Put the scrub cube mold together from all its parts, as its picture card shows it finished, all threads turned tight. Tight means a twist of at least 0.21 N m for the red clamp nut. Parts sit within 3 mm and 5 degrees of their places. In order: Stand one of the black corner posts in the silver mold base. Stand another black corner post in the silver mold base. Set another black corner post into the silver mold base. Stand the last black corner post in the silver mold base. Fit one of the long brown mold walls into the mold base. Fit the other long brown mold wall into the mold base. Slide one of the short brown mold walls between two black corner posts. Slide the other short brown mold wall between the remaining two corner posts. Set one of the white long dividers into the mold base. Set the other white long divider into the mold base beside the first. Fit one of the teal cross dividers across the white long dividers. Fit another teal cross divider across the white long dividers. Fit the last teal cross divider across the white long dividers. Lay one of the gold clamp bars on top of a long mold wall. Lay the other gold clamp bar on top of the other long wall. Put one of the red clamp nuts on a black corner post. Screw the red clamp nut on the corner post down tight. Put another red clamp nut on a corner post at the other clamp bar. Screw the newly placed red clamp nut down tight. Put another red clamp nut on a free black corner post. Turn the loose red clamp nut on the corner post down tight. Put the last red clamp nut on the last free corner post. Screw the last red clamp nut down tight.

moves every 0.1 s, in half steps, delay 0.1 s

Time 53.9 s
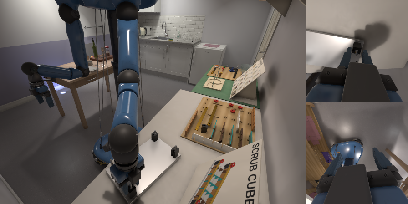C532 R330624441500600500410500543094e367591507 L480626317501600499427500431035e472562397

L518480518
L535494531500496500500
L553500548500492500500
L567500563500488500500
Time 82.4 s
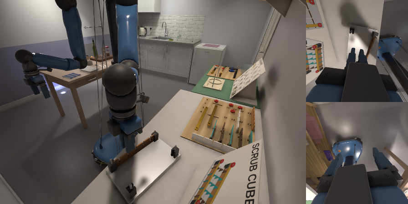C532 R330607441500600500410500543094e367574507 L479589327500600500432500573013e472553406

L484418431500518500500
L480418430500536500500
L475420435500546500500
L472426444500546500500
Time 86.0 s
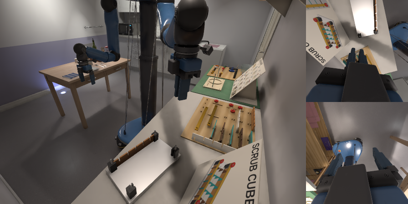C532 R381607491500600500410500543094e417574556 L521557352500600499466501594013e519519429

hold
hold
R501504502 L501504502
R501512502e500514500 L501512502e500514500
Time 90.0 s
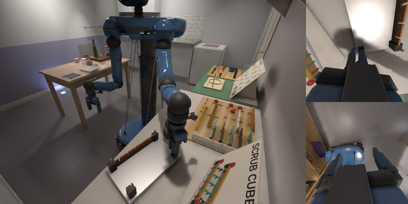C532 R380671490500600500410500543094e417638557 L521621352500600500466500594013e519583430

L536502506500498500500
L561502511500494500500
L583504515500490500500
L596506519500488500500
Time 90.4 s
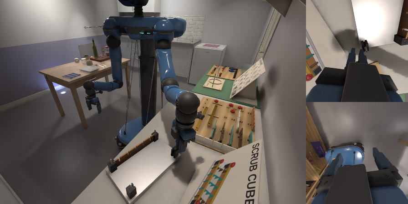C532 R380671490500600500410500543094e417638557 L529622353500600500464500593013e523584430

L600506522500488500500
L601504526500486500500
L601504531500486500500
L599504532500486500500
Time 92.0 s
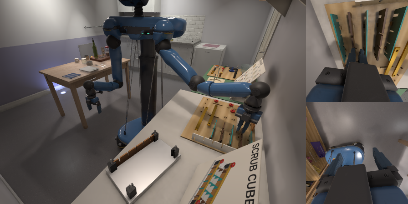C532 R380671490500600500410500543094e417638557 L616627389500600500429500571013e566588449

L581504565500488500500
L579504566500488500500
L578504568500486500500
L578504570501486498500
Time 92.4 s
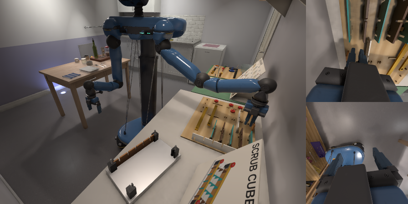C532 R380671490500600500410500543094e417638557 L634628403500600500422500563013e576586456

L575504571501486498500
L570504574500486500500
L565502570500488500500
L552504558500492500500
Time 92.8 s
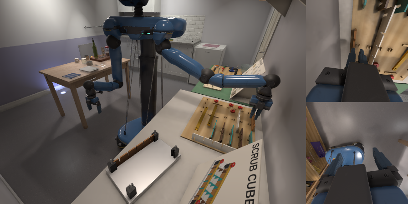C532 R380671490500600500410500543094e417638557 L650629419500600500416500554013e584582464

L539502544501496498500
L523500527
L511500513
L505500505500498500500
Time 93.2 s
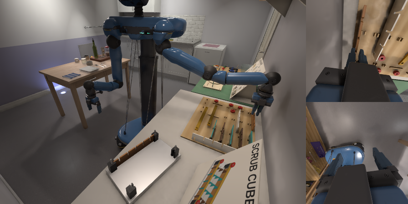C532 R380671490500600500410500543094e417638557 L658629428500600500415500552013e589578469

hold
L500498500500500500500
hold
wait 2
L501506498
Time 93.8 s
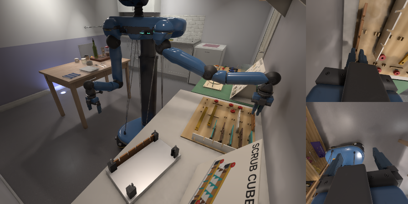C532 R380671490500600500410500543094e417638557 L658629428500600500414500552013e590578469

L501514496
L501518496
L501520498
L500518500
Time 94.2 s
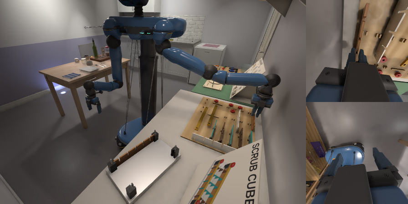C532 R380671490500600500410500543094e417638557 L658633427500600500414500552013e590577469

L499514502
L499510502
hold
L500500500
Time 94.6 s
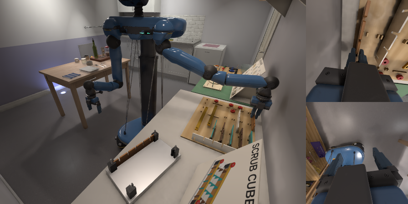C532 R380671490500600500410500543094e417638557 L658636427500600500414500552013e590578469

L500500500500500500487
hold
hold
hold
hold
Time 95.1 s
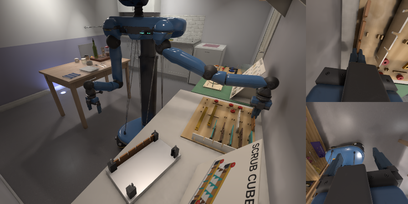C532 R380671490500600500410500543094e417638557 L658636427500600500414500552005e590578469

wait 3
L500484500
L500468500
R500500500 L499450502
L499440502
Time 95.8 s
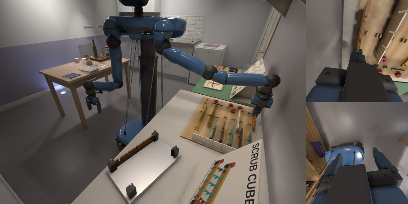C532 R380671490500600500410500543094e417638557 L658631427500600500414500552005e590577469

L501448502
L499464502
L499480502
hold
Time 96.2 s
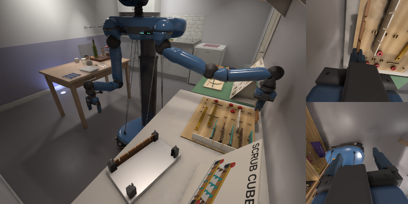C532 R380671490500600500410500543094e417638557 L658621428500600500414500552005e591575469

hold
hold
B502498500
B508490500
B518480500
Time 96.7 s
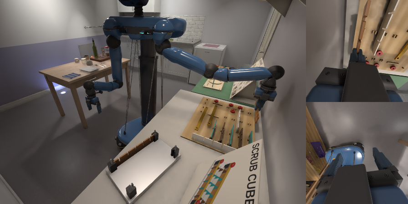C532 R380671490500600500410500543094e417638556 L658621428500600500414500552005e590575468

B527470500
B533464499
B536460499
L498498499 B536459499
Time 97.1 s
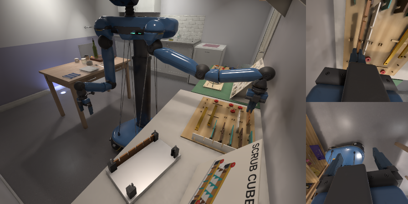C532 R362671485500600500410500543094e402638552 L640621422500600500414500552005e575575464

B534461500
B530466500
B524474500
B515483499
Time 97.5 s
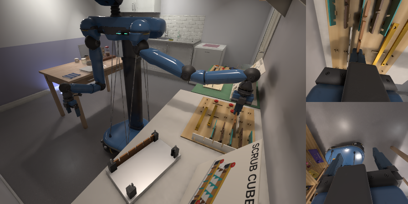C532 R340671479500600500410500543094e380638546 L618621416500600500414500552005e553575457

B506493499
hold
hold
hold
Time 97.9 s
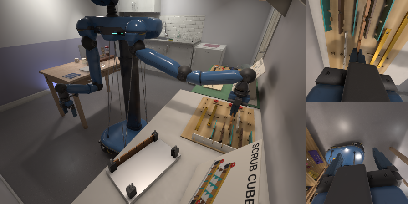C532 R337671478500600500410500543094e374638544 L614621414500600500415500552005e547575455

hold
hold
hold
hold
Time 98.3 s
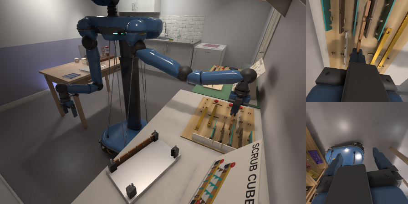C532 R337671478500600500410500543094e374638544 L614621414500600500415500552005e547575455

hold
hold
L495486496
L489474488
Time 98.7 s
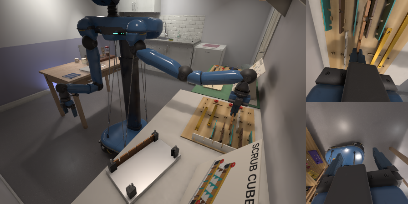C532 R337671478500600500410500543094e374638544 L614621414500600500415500552005e547575455

L477472471
L463478454
L457486446
L460494449
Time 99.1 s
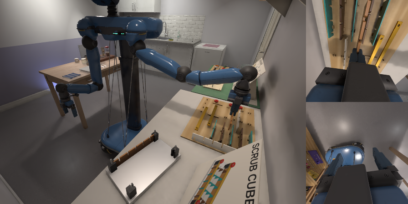C532 R337671478500600500410500543094e374638544 L608616407500600500415500552005e545575452

L470496460
L474496468
L467498462
L453500447
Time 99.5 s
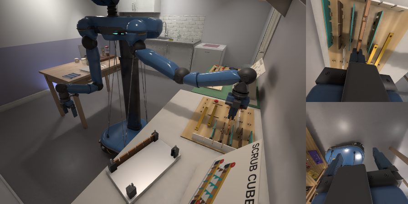C532 R337671478500600500410500543094e374638544 L601615398500600500415500552005e541575447

L440500433
L431500427
L425500427500504500500
L424498431500510500500
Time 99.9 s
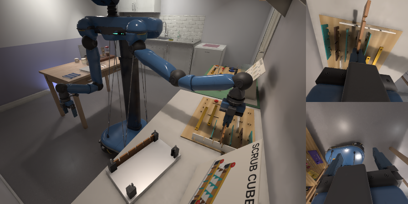C532 R337671478500600500410500543094e374638544 L588615383500600500415500552005e534576440

L421498434500512500500
L419498435499514502500
L416500439499516502500
L415500441500518500500
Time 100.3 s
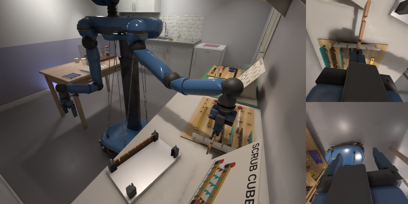C532 R337671478500600500410500543094e374638544 L570615368500600500420500561005e525576432

L412500444500518500500
L411498448500516500500
L407498453499512502500
L407500455499510502500
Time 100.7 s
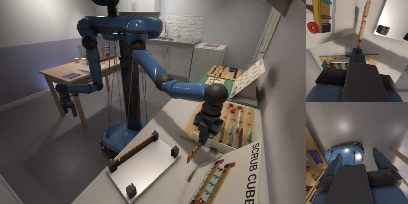C532 R337671478500600500410500543094e374638544 L550615356500600501429500570005e515576425

L406500457
L405500461
L402500464
L401500468
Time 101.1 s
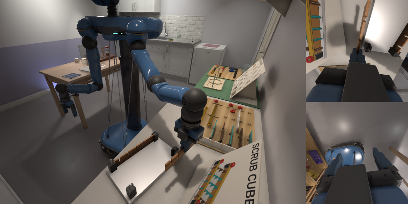C532 R337671478500600500410500543094e374638544 L529615347500600500431499572005e504577420

L402498470
L408498472
L425500479
L446502485
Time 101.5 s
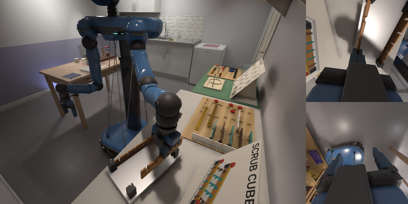C532 R337671478500600500410500543094e374638544 L508615341500600501431499572005e492576416

L471512492
L492522498
L500522500
L502514501
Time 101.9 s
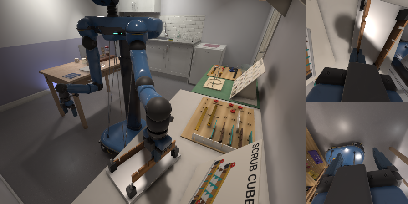C532 R337671478500600500410500543094e374638544 L502619339499600501431499572005e489576416

hold
hold
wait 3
L498498499
hold
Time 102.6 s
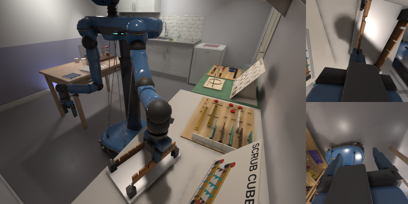C532 R337671478500600500410500543094e374638544 L503620339499600500431499572005e489577416

hold
hold
L500502500
L500506500498502499500
L498510499
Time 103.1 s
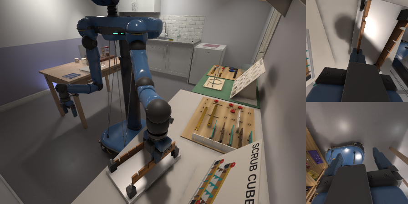C532 R337671478500600500410500543094e374638544 L502620339499600500431499572005e488577416

L498508499
L500506500
hold
L502504501
